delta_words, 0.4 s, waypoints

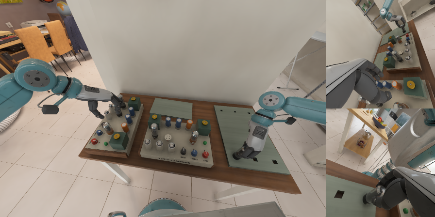R 344 465 192, 0 100 -1, -55 0 -83, 24, tips 15 26 124, 21 65 126, 4 65 125. L -216 337 294, -1 100 0, -85 0 -53, 45, tips 15 -17 124, 21 -77 125, 4 -77 125. Base. Head -6 47. Camera 552, 0 73 69, 100 0 0

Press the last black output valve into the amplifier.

R left 10 up 40 away 13 cw 5 close 15t501515496i499489497m500495498 L right 0 open 1t500500500
